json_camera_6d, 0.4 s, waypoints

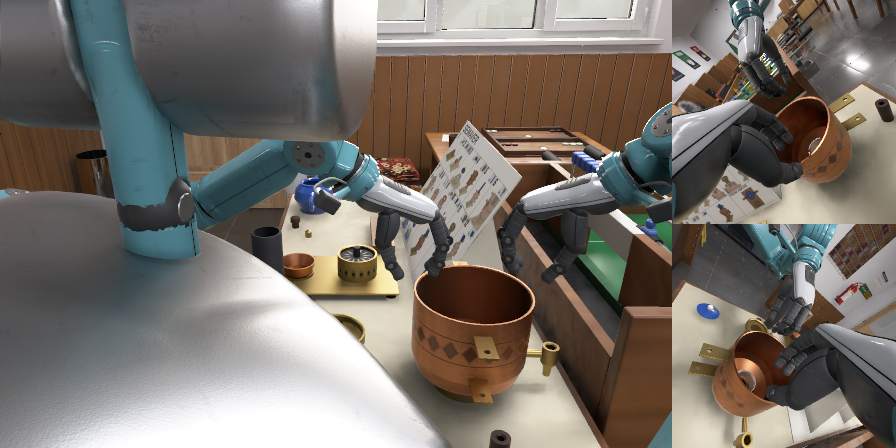R 251 55 662, -11 88 46, -82 -34 45, 26, tips 15 27 124, 24 67 125, 6 67 125. L 107 60 706, 15 90 41, -98 18 -4, 30, tips 15 -24 124, 24 -70 125, 6 -70 125. Base. Camera 529, -1 -92 -40
{"right": {"position": [0.251, 0.055, 0.662], "rotation": [-0.556, 0.334, -0.761, -0.824, -0.339, 0.454], "gripper": 0.026, "thumb": [0.015, 0.027, 0.124], "index": [0.024, 0.067, 0.125], "middle": [0.006, 0.067, 0.125]}, "left": {"position": [0.107, 0.060, 0.706], "rotation": [0.111, 0.395, -0.912, -0.983, 0.180, -0.041], "gripper": 0.030, "thumb": [0.015, -0.024, 0.124], "index": [0.024, -0.070, 0.125], "middle": [0.006, -0.070, 0.125]}, "base": [0.000, 0.000, 0.000]}

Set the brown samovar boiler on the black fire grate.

{"right": {"position": [0.253, 0.081, 0.664], "rotation": [-0.567, 0.331, -0.754, -0.817, -0.343, 0.464], "gripper": 0.030, "thumb": [0.015, 0.025, 0.124], "index": [0.024, 0.069, 0.125], "middle": [0.006, 0.069, 0.125]}, "left": {"position": [0.110, 0.065, 0.698], "rotation": [0.097, 0.397, -0.913, -0.985, 0.173, -0.030], "gripper": 0.031, "thumb": [0.015, -0.023, 0.124], "index": [0.024, -0.070, 0.125], "middle": [0.006, -0.070, 0.125]}, "base": [0.000, 0.000, 0.000]}
